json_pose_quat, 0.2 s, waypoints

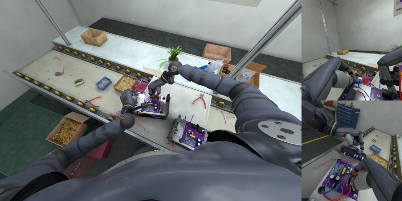R 439 -113 185, -37 9 -93, 37 93 -6, 0, tips 16 39 124, 16 52 126, 6 44 70, -10 41 62, -22 40 56. L 483 -2 208, 57 -41 -71, -82 -34 -46, 0, tips 16 -45 124, 16 -55 126, 7 -45 65, -10 -42 58, -21 -41 53. Base. Head -13 60. Camera 114 -15 731, 49 -11 -86, -23 -97 0
{"right": {"position": [0.439, -0.113, 0.185], "rotation": [0.191, -0.188, -0.963, -0.007], "gripper": 0.000, "thumb": [0.016, 0.039, 0.124], "index": [0.016, 0.052, 0.126], "middle": [0.006, 0.044, 0.070], "ring": [-0.010, 0.041, 0.062], "little": [-0.022, 0.040, 0.056]}, "left": {"position": [0.483, -0.002, 0.208], "rotation": [0.017, -0.725, 0.575, -0.378], "gripper": 0.000, "thumb": [0.016, -0.045, 0.124], "index": [0.016, -0.055, 0.126], "middle": [0.007, -0.045, 0.065], "ring": [-0.010, -0.042, 0.058], "little": [-0.021, -0.041, 0.053]}, "base": [0.000, 0.000, 0.000], "head": [-0.229, 1.041]}

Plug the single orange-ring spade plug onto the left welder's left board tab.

{"right": {"position": [0.438, -0.114, 0.180], "rotation": [0.192, -0.188, -0.963, -0.006], "thumb": [0.016, 0.047, 0.122], "index": [0.018, 0.045, 0.123], "little": [-0.021, 0.040, 0.057]}, "left": {"position": [0.484, -0.002, 0.206], "rotation": [0.016, -0.726, 0.575, -0.377], "gripper": 0.001, "thumb": [0.016, -0.049, 0.122], "index": [0.018, -0.047, 0.123], "middle": [0.007, -0.044, 0.066]}, "base": [0.000, 0.000, 0.001]}
